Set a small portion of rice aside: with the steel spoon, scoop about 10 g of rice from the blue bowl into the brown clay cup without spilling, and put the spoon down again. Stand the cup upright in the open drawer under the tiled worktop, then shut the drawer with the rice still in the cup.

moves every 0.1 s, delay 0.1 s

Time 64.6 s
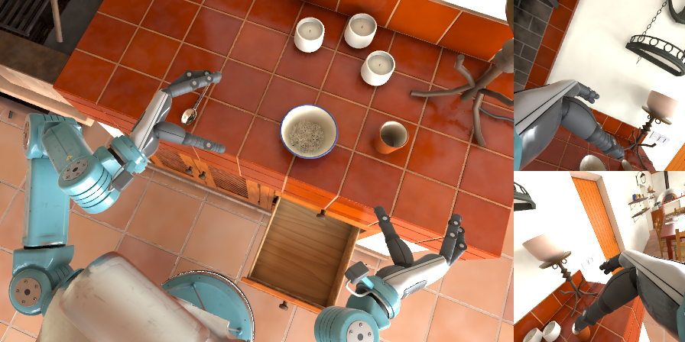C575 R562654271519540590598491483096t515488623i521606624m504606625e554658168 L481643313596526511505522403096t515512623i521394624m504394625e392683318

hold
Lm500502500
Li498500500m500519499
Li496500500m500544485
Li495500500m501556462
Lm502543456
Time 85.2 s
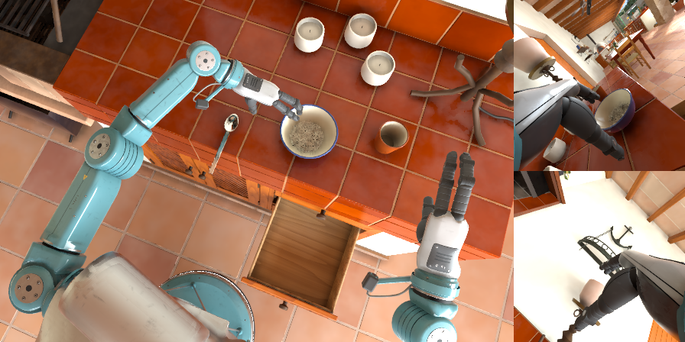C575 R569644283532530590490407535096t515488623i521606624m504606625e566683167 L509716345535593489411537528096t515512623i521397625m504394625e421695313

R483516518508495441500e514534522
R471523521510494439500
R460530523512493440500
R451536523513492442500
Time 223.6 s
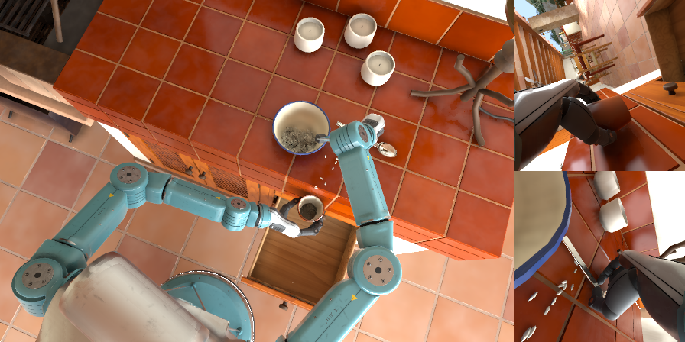C575 R574744333532593480554499584002t518534606i518557608m507545564e556698249 L533769293572542555439500579061t515489625i522414625m505412625e416738306

R491502483499499500500
R491502483499499500500
R491502484e509497488
R492502484499499501500e509496487
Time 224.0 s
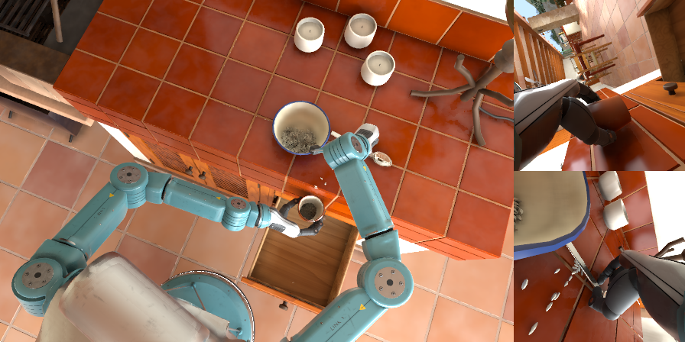C575 R571744327532593481553499585002t518534606i518557608m507545564e560698245 L533769293572542555439500579061t514489625i522414625m505412625e416738306

R492502484
R493502484499499500500
R493502485500498500500
R493502485
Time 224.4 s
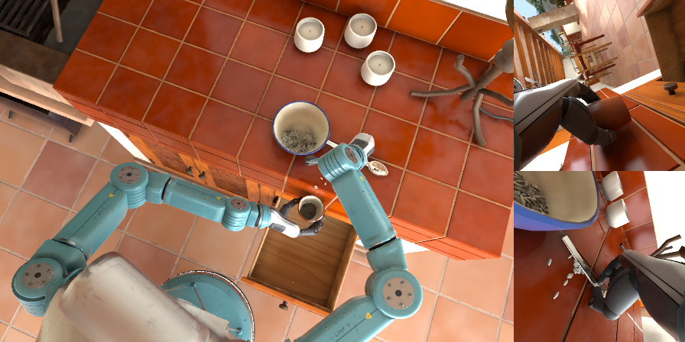C575 R567744321533593481552499586002t518534606i518557608m507545564e563697240 L533769293572542555439500579061t514489625i522414625m505412625e416738305

R493502485499499501500
R492502485499498501500
R492502485499498500500t500503499i501496498 Lt501484498m499506499
R493502485499498500500
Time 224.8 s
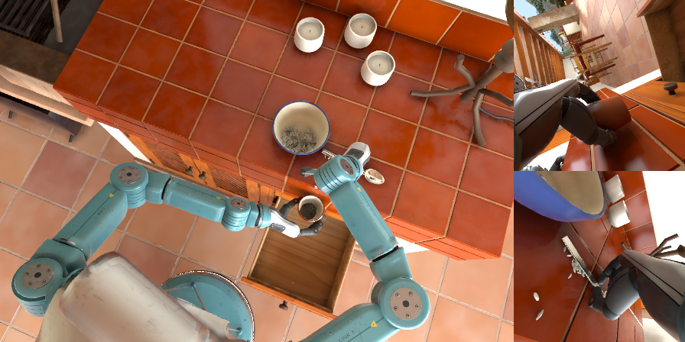C575 R564744315533593482549499587002t518534606i518557608m507545564e566697236 L533769293572542555439500579061t514489625i522414625m505412625e416738305

R493502485
R492502485499498500500
R492502485499498500500
R493502485499498501500
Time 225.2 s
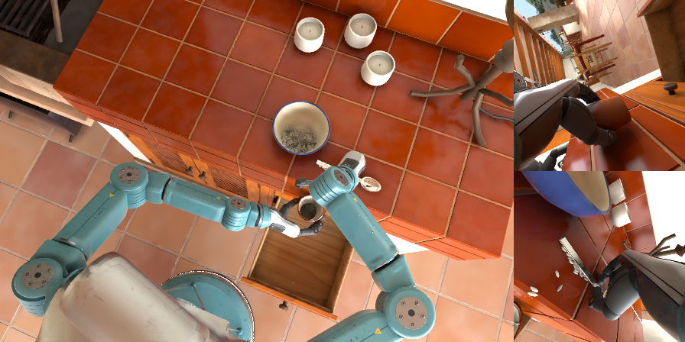C575 R561744309534593483547499588002t517534606i519557608m507545564e568697232 L533769293572542555439500579061t515489625i521414625m504413625e416738305

R494502486500498501500e505497489
R494502489500498500500
R496502493
hold
